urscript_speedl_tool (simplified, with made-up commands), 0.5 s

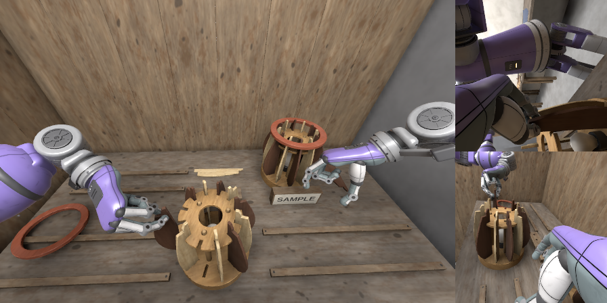R 227 332 246, -25 91 -33, -86 -5 51, 45, tips 15 6 121, 15 88 122, 6 43 74, -10 40 66. L -138 329 182, 77 62 15, -27 10 96, 1, tips 15 -37 124, 24 -52 126, 6 -54 125, -10 -43 56. Base. Camera 558, 0 64 77, 100 0 0

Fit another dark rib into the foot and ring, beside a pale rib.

right: speedl(in_tool([0.000, 0.000, 0.000, 0.00, 0.00, 0.00]), a=5)
right: rq_move(136)
right: set_thumb([0.000, 0.000, 0.000])
right: set_index([0.000, 0.000, 0.000])
right: set_middle([0.000, 0.000, 0.000])
right: set_ring([0.000, 0.000, 0.000])
left: speedl(in_tool([-0.004, -0.008, 0.010, 0.00, 0.00, 0.00]), a=5)
left: rq_move(255)
left: set_thumb([0.000, 0.000, 0.000])
left: set_index([0.000, 0.000, 0.000])
left: set_middle([0.000, 0.000, 0.000])
left: set_ring([0.000, 0.000, 0.000])
set_base([0.000, 0.000, 0.000])
